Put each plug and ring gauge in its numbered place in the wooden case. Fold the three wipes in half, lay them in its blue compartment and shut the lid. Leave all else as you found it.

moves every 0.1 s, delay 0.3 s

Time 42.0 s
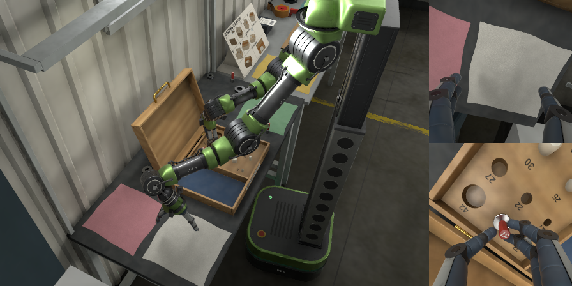C546 R493825566503600494539494408018t500483645i512522646m488513646e573750594 L462815446500600500596500471126t500575645i512426647m488426647e523739485

R501496500m500496501
R501491500
R501485501m500498500
R501480501
R501477501
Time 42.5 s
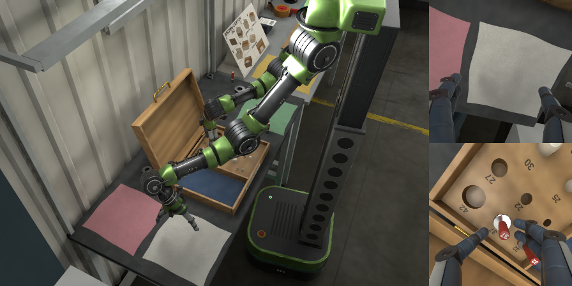C546 R493825566503600494539494408041t500471645i512529646m488530647e573750594 L463815446500600500596500471126t500575645i512426647m488426647e523739485

R501477501
R501481501
R501486501
hold
hold
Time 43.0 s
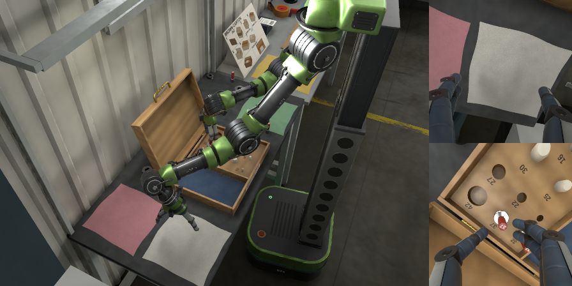C546 R493817566502600494539494408040t500471645i512528646m488528647e574751595 L463815446500600500596500471126t500575645i512426647m488426647e523739485

hold
R504498504
R507497509501499500500
R513496519502498501500
R518495528502497501500
